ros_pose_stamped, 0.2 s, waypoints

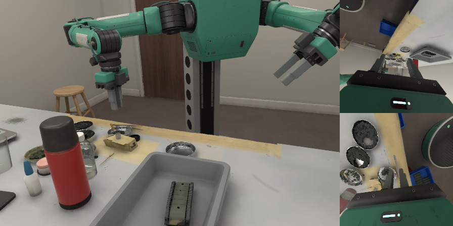R 336 -569 830, 1 1 -100, -62 78 0, 16. L 645 -169 939, -32 -62 -72, 89 -46 0, 64. Camera 1146 -675 1122, -87 32 -38, 36 93 -6
right_pose: {position: {x: 0.3356, y: -0.5691, z: 0.8303}, orientation: {x: -0.330, y: 0.944, z: 0.003, w: 0.007}}
right_gripper: {position: 0.0164}
left_pose: {position: {x: 0.6454, y: -0.1691, z: 0.9390}, orientation: {x: 0.792, y: 0.480, z: -0.323, w: 0.195}}
left_gripper: {position: 0.0638}

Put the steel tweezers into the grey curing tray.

right_pose: {position: {x: 0.3294, y: -0.5701, z: 0.8121}, orientation: {x: -0.335, y: 0.942, z: 0.004, w: 0.000}}
left_pose: {position: {x: 0.6455, y: -0.1693, z: 0.9387}, orientation: {x: 0.792, y: 0.480, z: -0.323, w: 0.195}}
